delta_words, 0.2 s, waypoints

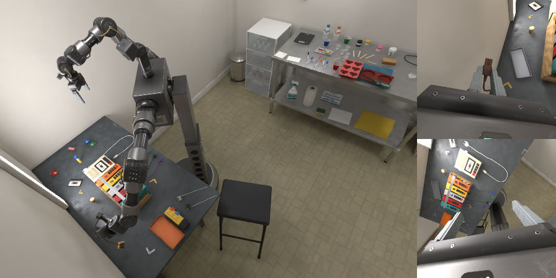R -834 854 1077, 0 100 0, -8 0 100, 110. L -695 1194 368, -79 61 3, 42 51 75, 18. Base. Camera 1511, -8 78 62, 100 10 0

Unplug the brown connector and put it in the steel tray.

R down 1 L left 6 down 4 near 6 tipnear 1 tipleft 1 close 18 B500500499
